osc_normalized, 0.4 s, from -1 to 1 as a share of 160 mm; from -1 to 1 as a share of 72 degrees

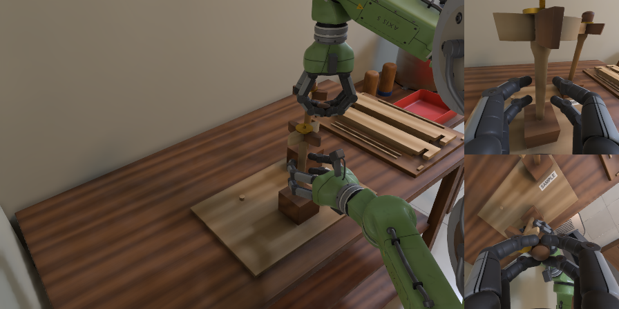R 459 99 1055, -8 4 -100, -47 -88 0, 2, tips 19 -11 130, 18 7 131, -18 7 131, -18 -8 130. L 459 139 928, 98 0 -21, 0 -100 0, 32, tips 18 24 147, 18 -24 146, -18 -24 146, -18 24 146. Base. Camera -97 543 1466, 74 -31 -59, -42 -91 -5

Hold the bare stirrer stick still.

[-0.090, 0.220, -0.028, -0.021, -0.058, 0.244, 0.99, 0.000, 0.000, 0.000, 0.000, 0.000, 0.000, 0.000, 0.000, 0.000, 0.000, 0.000, 0.000, -0.002, 0.005, -0.002, 0.000, 0.000, 0.000, 0.48, 0.000, 0.000, 0.000, 0.000, 0.000, 0.000, 0.000, 0.000, 0.000, 0.000, 0.000, 0.000, 0.000, 0.000, 0.000]
